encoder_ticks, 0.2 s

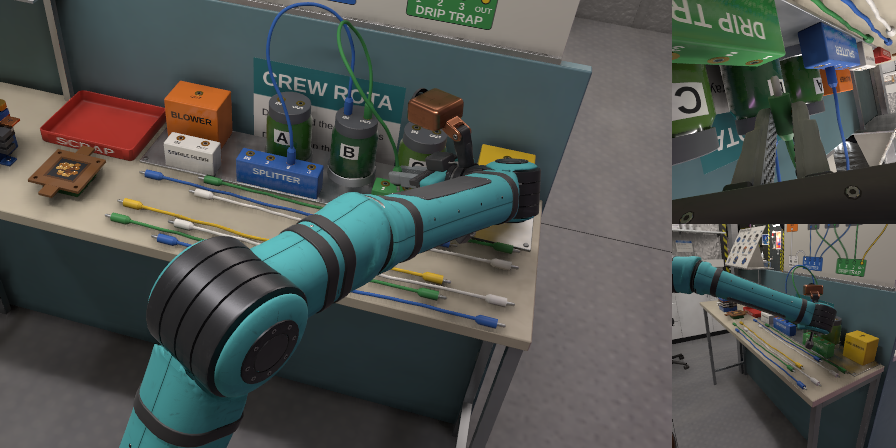R joints 17 22 87 67 81 -107, 890 -48 120, 30 86 -42, -94 33 0, 14. Camera -42 -331 860, 69 29 -67, 45 -89 7
2246,2297,3039,2807,2964,832,14

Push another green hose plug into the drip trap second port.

2263,2384,2952,2875,3102,792,0
